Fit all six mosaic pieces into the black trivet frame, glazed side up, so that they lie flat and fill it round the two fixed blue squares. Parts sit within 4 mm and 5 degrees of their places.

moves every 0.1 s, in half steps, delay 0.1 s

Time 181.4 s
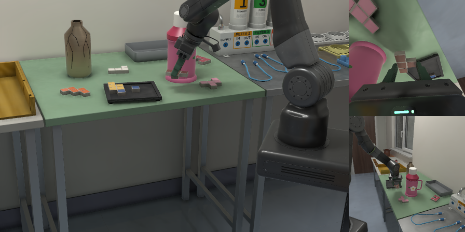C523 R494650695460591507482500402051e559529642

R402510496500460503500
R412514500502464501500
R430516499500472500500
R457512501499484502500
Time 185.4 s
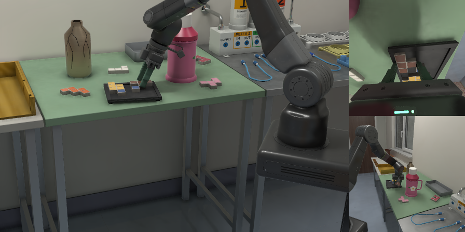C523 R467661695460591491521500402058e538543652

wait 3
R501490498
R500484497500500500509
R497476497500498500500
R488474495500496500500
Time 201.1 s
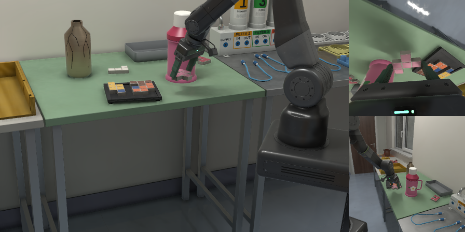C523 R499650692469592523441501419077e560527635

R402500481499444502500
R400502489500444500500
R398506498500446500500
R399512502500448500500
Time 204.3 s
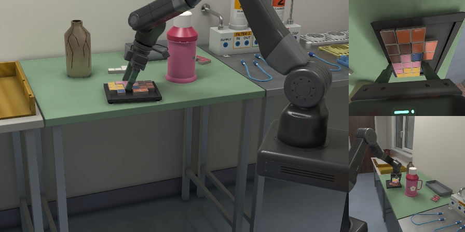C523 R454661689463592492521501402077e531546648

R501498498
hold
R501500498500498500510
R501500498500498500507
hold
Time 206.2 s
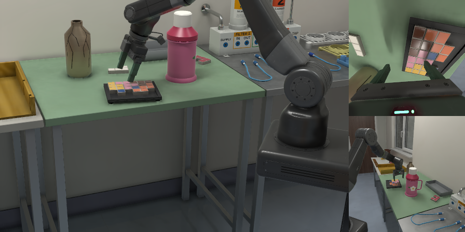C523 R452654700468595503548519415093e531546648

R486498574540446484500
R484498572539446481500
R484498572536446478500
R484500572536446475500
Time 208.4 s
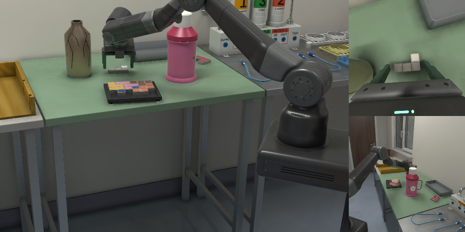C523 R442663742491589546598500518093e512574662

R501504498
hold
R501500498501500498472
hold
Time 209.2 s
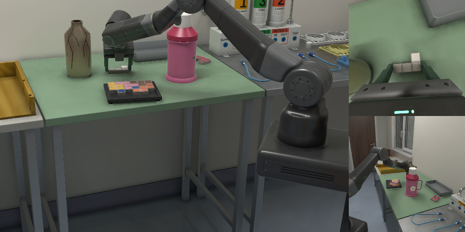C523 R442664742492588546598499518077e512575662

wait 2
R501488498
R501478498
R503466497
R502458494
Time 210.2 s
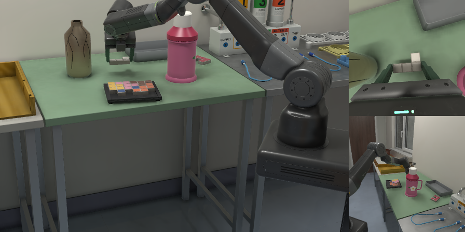C523 R444652736492588546598500519077e516567658

R542488405
R545494399
R547498396500498500500
R547498396
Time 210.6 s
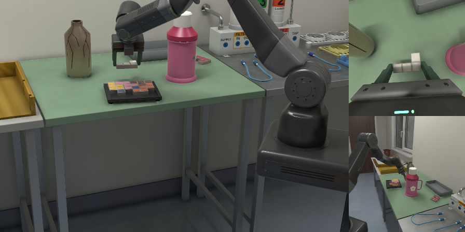C523 R454650715491588546598500519077e523552647

R547500399
R546502401
R545506399498498499500
R543512401
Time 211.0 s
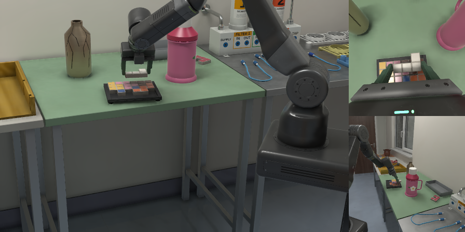C523 R464651692491588546598500520077e531542635

R539514415
R532516433
R520514457
R509508479
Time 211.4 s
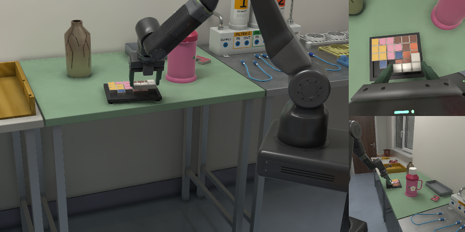C523 R471655675491588546598499521077e536537626

R505504494
hold
hold
hold
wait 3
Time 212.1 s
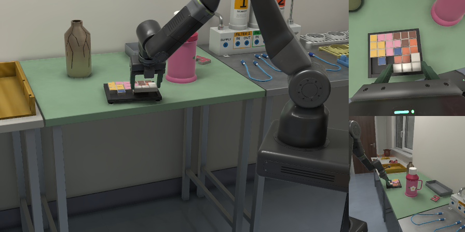C523 R472656674491589546598499521077e536537625

R501498498
R501500498
R503504500
R503506500
R503504500
R500504500
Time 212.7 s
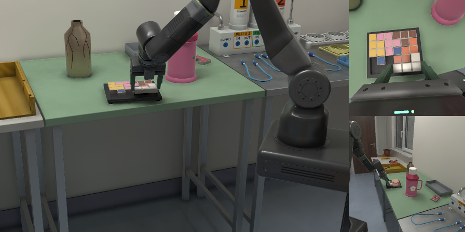C523 R472657674491589546598499521077e535538625

R500506500
R503508500
R503508500500498500500
R503506500
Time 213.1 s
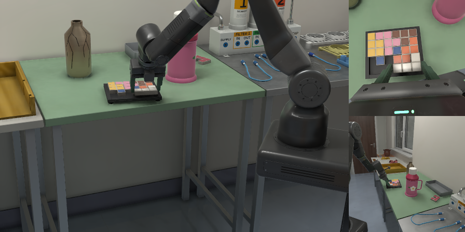C523 R472659674491589546598499521077e534538626

R503506500
R502508501
R500506500
hold
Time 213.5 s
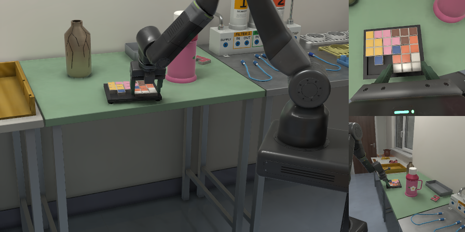C523 R472661674491589546598499522077e533540626

hold
R503498500
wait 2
R503498500500500500510
R503498500500500500507
hold
R500498500
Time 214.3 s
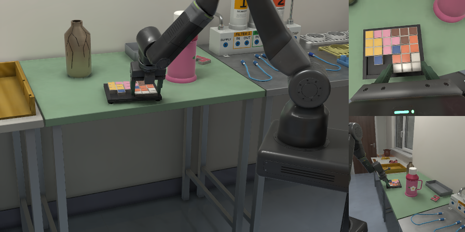C523 R472661674490589545598499522077e533539626

hold
hold
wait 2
R503490500
R503480500500500500460
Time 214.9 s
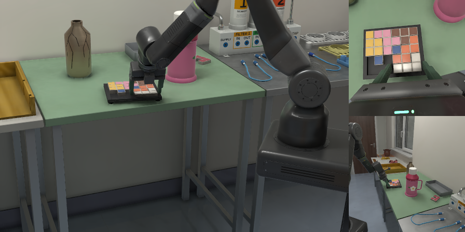C523 R472661674491589545598499522084e533540626

R507466501502502501460
R517454504500506503460
R541446510495516506500
R567442519491526511475
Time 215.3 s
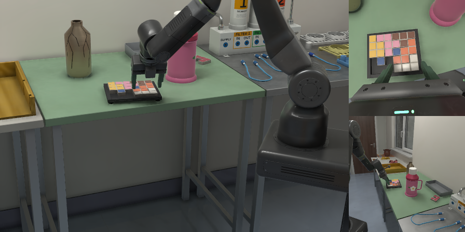C523 R475652674491589546598501518055e542534625

R589444530490534515500
R604450534487540518500
R607462537486544517500
R606474538487546515500
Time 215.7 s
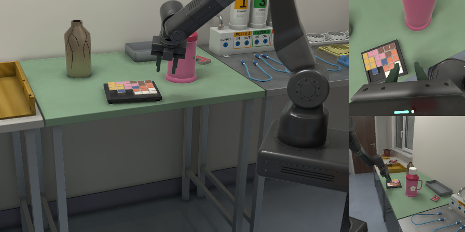C523 R492642680491591541599512495041e557527626

R602488540487546515500
R596496544487546515500
R587500549488546514500
R580500551490546512500
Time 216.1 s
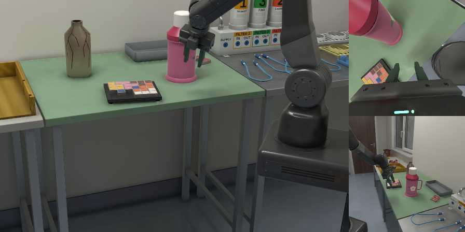C523 R514639689492594534589522459041e572523627

R573500556488548511500
R565498559488548511500
R554498563488548511500
R546500567490548509500
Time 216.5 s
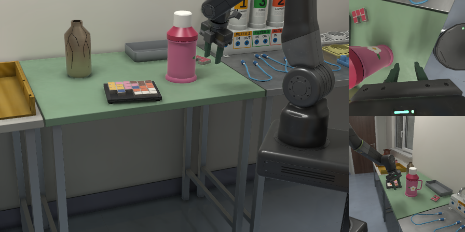C523 R531639702494596527566525429041e577522630

R538500573489548507500
R527500577489548507500
R519500581491548508500
R511500584491548508500
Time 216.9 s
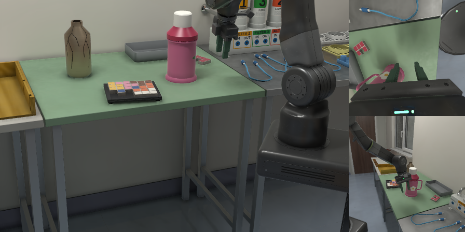C523 R539639718496598520533521408041e574525641

R502500588489548507500
R493504590491548505500
R485512594492548504500
R478522599492548504500
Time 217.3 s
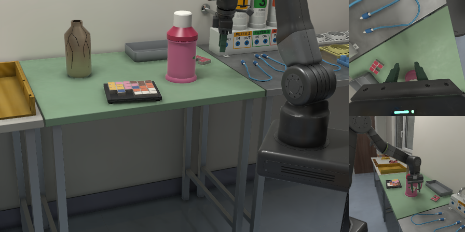C523 R540639738497599514496513401041e569531657

R473532602490548502500
R468538604490548502500
R466542604493548502500
R463542601493546502500
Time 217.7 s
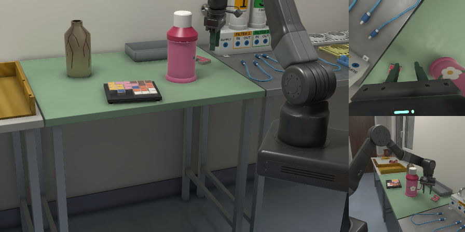C523 R534646761499600506459505409041e560546678

R464538590494540501500
R471534572496532499500
R481524544497520500500
R493514520499510502500
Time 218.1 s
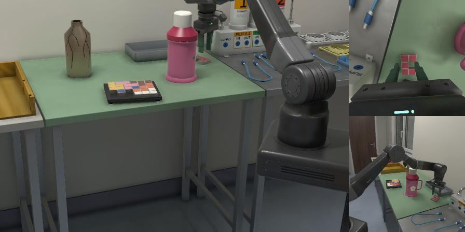C523 R526655781501600500433501426041e552568696

R498504506502504501500
hold
hold
hold
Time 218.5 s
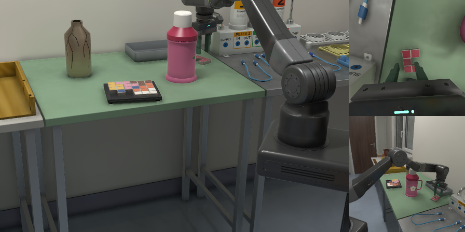C523 R525658784500600500429500429041e551573699

R501502498
R501508498
R500516497
R500518497
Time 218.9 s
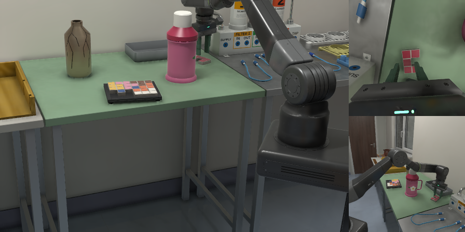C523 R525659784500600500430500429041e551573699

R500518497
R501514498
R501508498
R501504498
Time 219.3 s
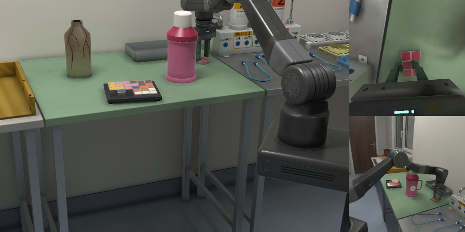C523 R525663784500600500430500429041e550575700

hold
hold
R501498498500500500472
hold
hold
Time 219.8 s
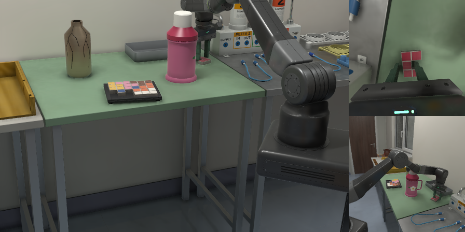C523 R525664784500600500430500429041e550575700

hold
hold
hold
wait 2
R500488497
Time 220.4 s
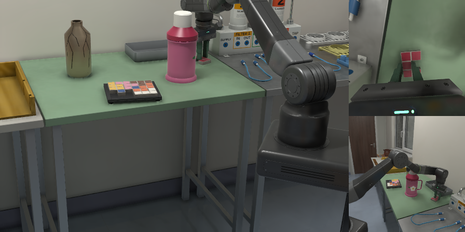C523 R525664784500600500430500429025e550575700

R501478496
R501464496
R502450494500502500500
R507438480500506500500
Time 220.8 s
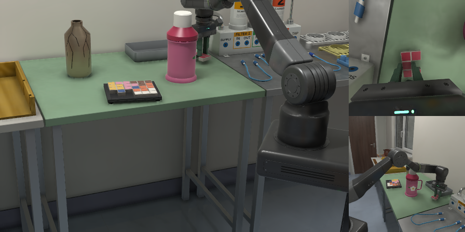C523 R525659784500600500430500429025e551574699

R512434458500512500500
R520428429500522500500
R527426405500530500500
R530428392500534500500
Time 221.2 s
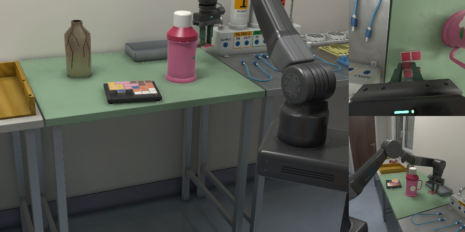C523 R528644772500600500421500439025e554560690

R528436388500536500500
R524444387500536500500
R522454389497536500500
R517470392497538500500
